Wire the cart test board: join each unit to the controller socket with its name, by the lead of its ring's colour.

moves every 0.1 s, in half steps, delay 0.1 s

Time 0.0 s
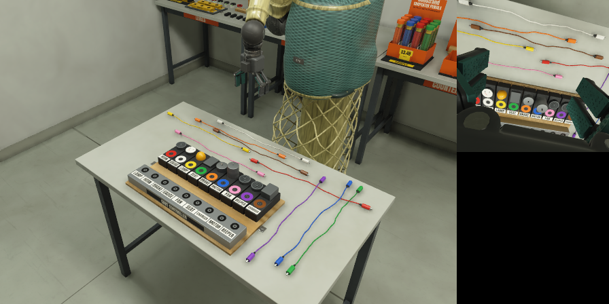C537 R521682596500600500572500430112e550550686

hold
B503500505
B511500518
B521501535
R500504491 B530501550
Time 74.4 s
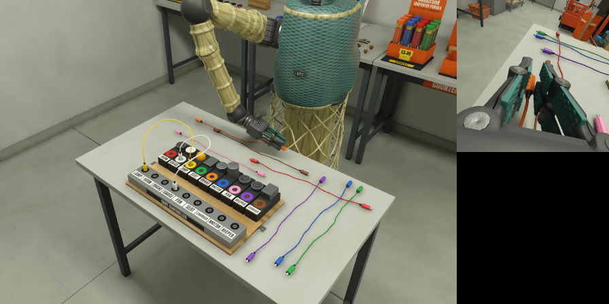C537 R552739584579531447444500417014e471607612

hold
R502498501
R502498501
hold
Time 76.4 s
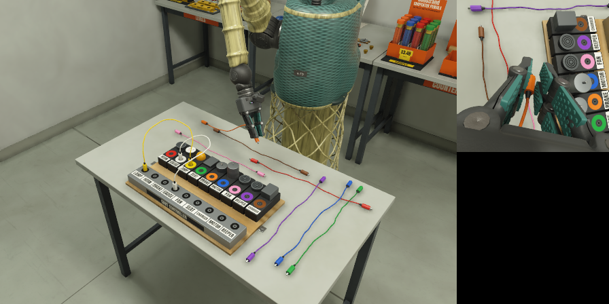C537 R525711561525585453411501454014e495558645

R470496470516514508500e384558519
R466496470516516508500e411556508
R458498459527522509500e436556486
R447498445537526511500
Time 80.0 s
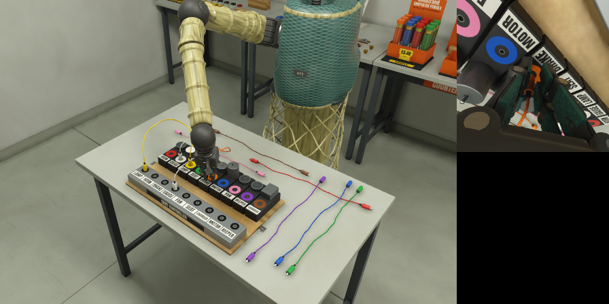C537 R481736531505595532402499518014e468613610

R502510501
R502510501
hold
hold
R502516501499500502500
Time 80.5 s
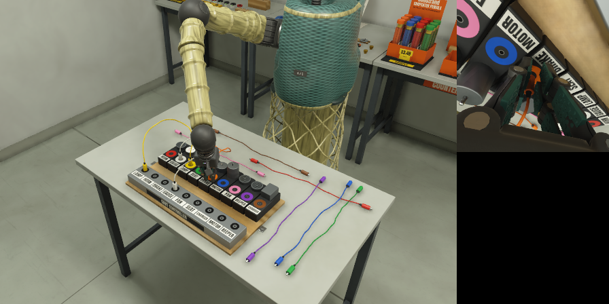C537 R481737531505595532402499518014e468613610

R502524501
R502526501499500502500
R500526500
R500522500
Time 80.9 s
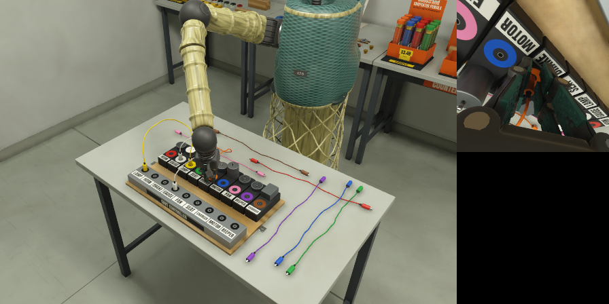C537 R481738531504594533402498518014e469614609

R500520500
R500510500
R500500500
R500498500
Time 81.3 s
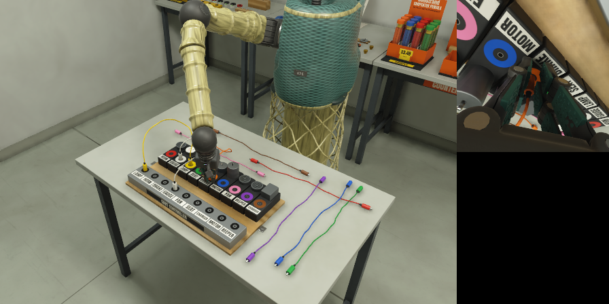C537 R481738531504594533402498518014e469614609

hold
hold
R500498500499500502516
hold
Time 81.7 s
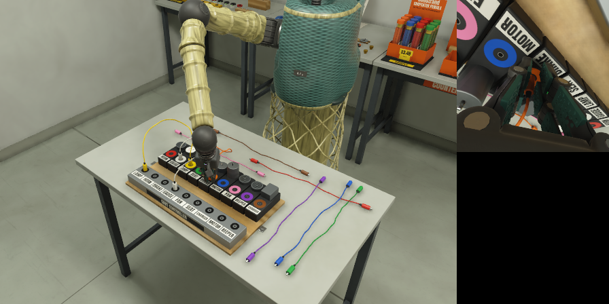C537 R481738531504595532402498518014e468613610

R500500500500500500500
hold
R500480500500502500500e504486504
R500444500497504501500e505462518
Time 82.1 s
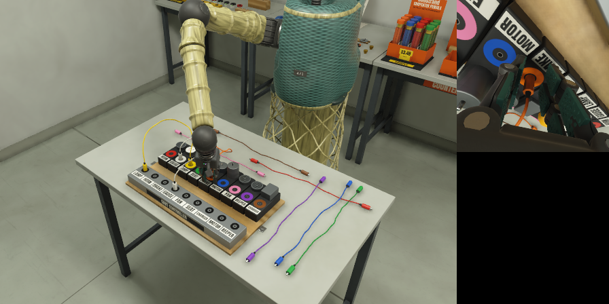C537 R481738531504595532402498518031e468613610

R499412506493510501500e498438539
R496394513485522504500
R490392524479532505500
R489396535476538508500
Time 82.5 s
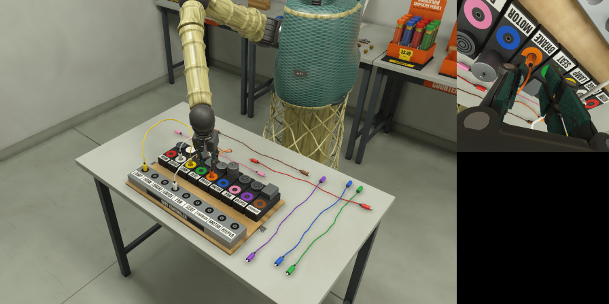C537 R480719533505597523405498530031e468601618

R490408547477540511512
R490416557476542513500e519396596
R491430569477542515500e537396596
R491440578478544518500e555398592
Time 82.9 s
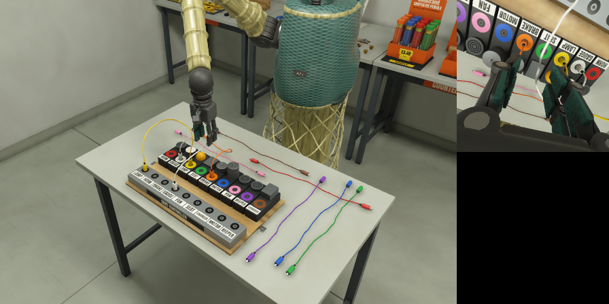C537 R477699544501600503418499558042e468579639

R491454582480544519500e576402580
R492464585480544522500
R493474586483546525500
R495480587487548527500e644426524
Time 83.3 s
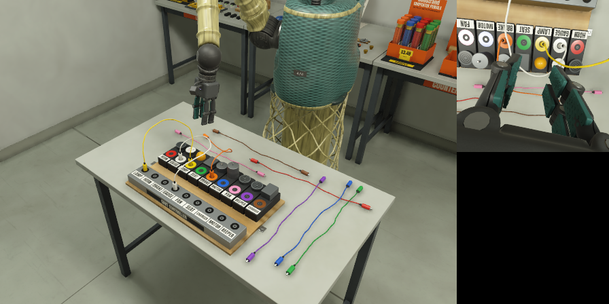C537 R475690562485598489442500582042e484557657

R497488588489548528500e633444514
R495494587489548530500e623460503
R495502587493548532500e620474488
R499510584495548533500e610490472
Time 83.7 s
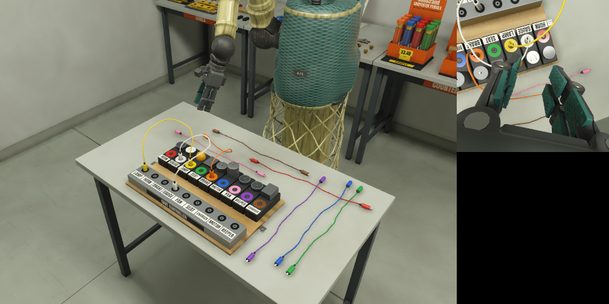C537 R474688581461591489475501597043e513544662

R502518581499548533500e591504456
R502528577503548535500e588518430
R501542570506550534500e595538402
R503554562508550533500e564554389
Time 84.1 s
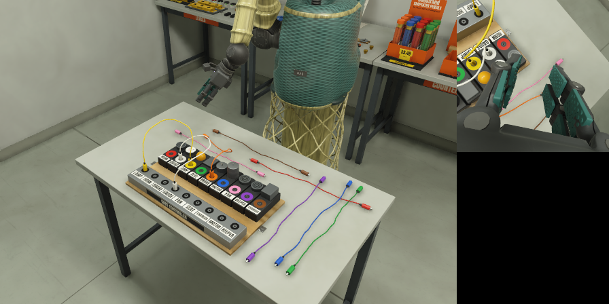C537 R474692600439579506511501599043e534543654

R506562552511548532500e513564384
R504572546514548531500e487578373
R502582537515548528500e465592371
R505584527516544526500e448602379
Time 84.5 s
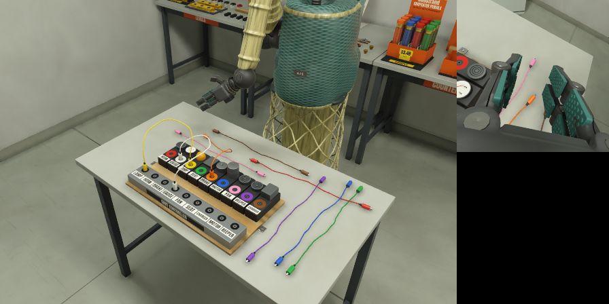C537 R474706611430562536547501589043e541557630

R506584519518540522500e456608387
R505588516517540520500e467620390
R504592511518538518500e467628399
R503594504517534515500
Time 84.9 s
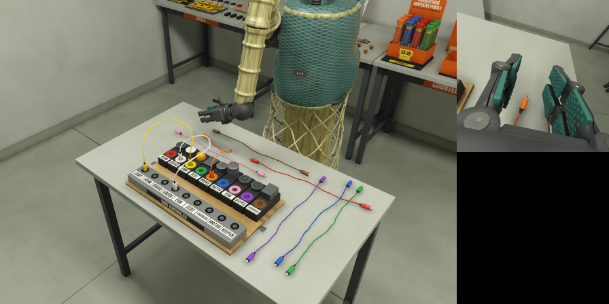C537 R475725615437544564572501570043e533580604

R502592501516530512500
R502580501510520507500
R501560498504510504500
R501530498
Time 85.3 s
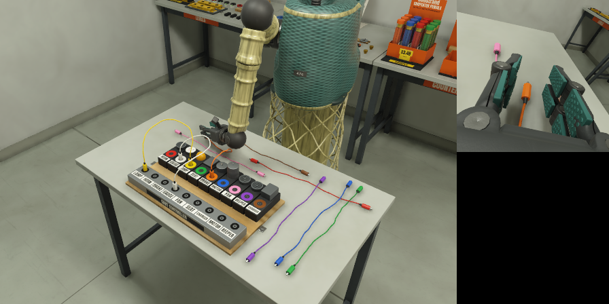C537 R475744615448532579584500555043e525606588

R502508501500500500500
hold
hold
hold
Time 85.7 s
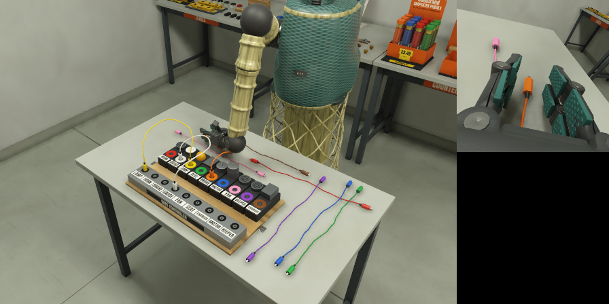C537 R475746615448531580584501554043e524611586

hold
R498500499
R496500498
hold
hold
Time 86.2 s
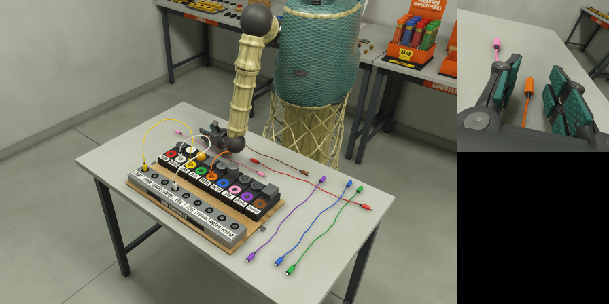C537 R475746615448531580584501554043e524611586

hold
hold
R502500501
R503500504501496498485
R502502505
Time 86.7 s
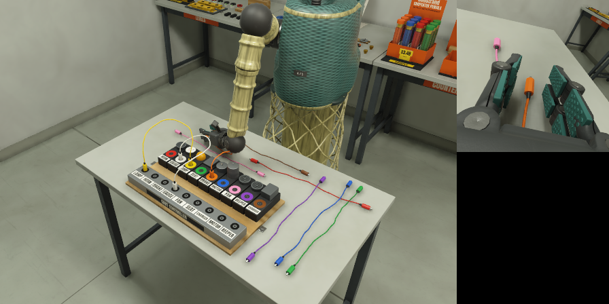C537 R475746615448531580584501554043e524611586

R500508504502498501500
R498512504
R499512502
R499510502
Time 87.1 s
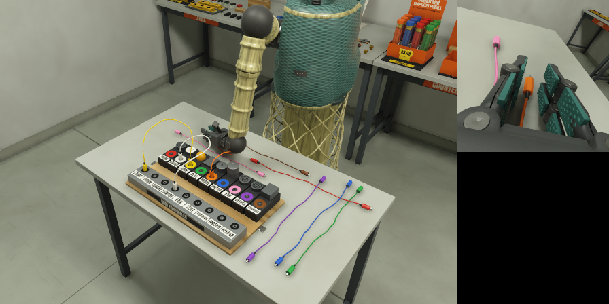C537 R475748616447531579583500556028e525613586

R500508504
R499508506
R498508508
R498508508
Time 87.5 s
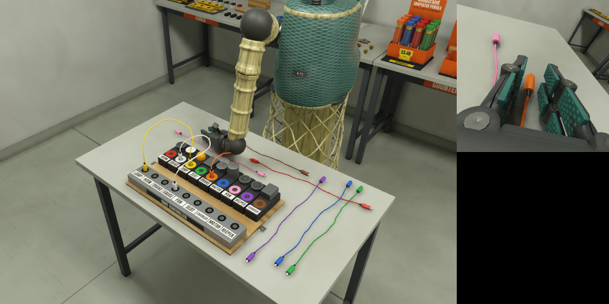C537 R474750617447531579583500556028e524614585

R498508508
R500500500
hold
hold
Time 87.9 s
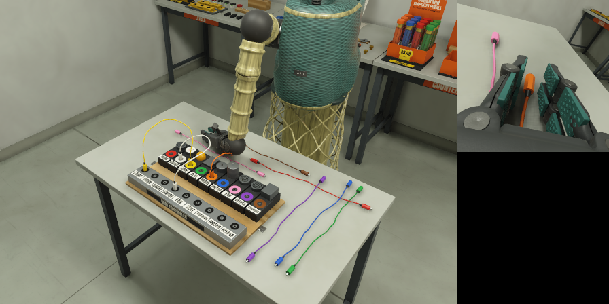C537 R474751618446530579583500556027e524615584

hold
hold
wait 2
R500498500500500500473
hold
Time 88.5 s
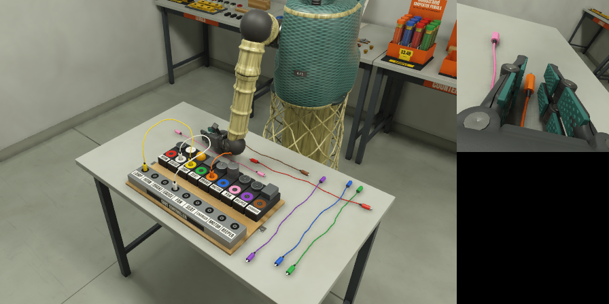C537 R474751618447531579583500556028e524615585

hold
hold
R502492501
R500456500
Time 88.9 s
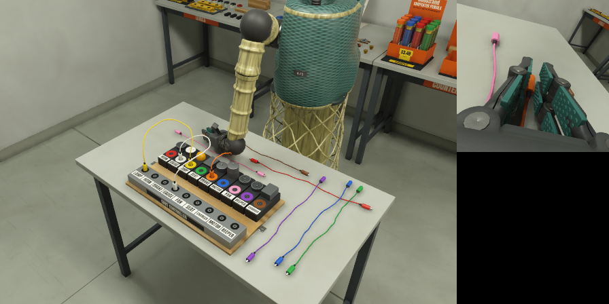C537 R474750618447531579583500556014e524615585

R500424500
R502440501
R502478501500500500500
hold
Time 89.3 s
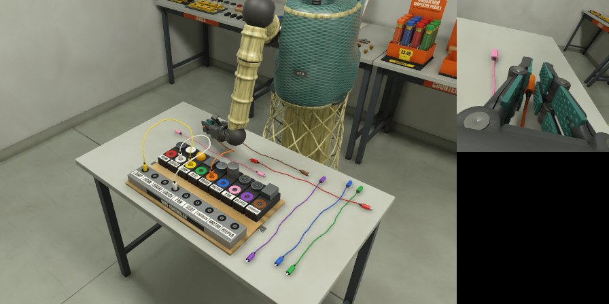C537 R474739618447531578583500556014e526604589

hold
hold
R501498503
hold
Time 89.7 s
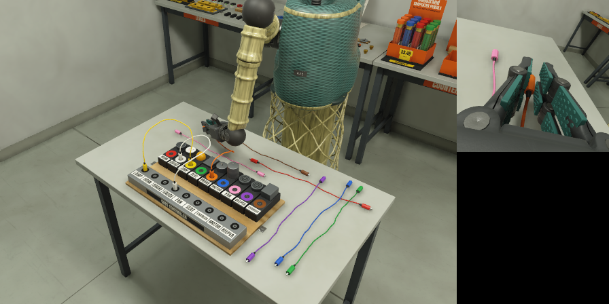C537 R474739618447531579583500556014e526604589

R499500502
R501498503
hold
hold
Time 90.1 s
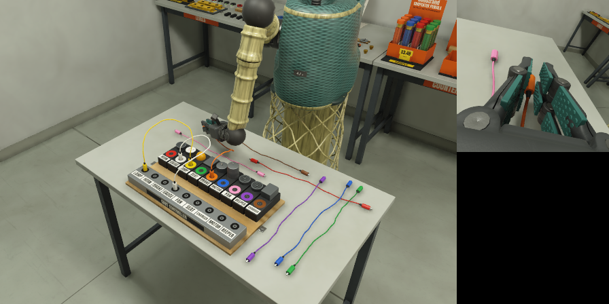C537 R474739618447531579583500556014e526604589

hold
R500462500496496498500
R500422500492492494500
R499394497487488489500
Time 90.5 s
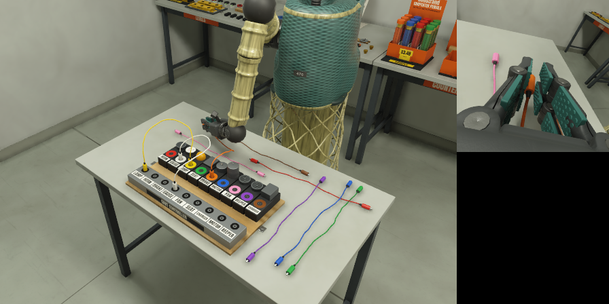C537 R474734618445533577581500558014e527601591

R495388491484482488500
R486386478481480484500e505368612
R481388466480478481500e489376626
R473400451479476479500e473394627
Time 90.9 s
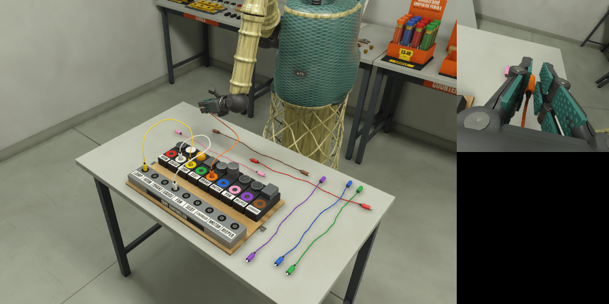C537 R472709614440549563573500569014e530573611

R467412437478472476500
R458428422477470473500
R452448416479468470500
R449466410480468468500
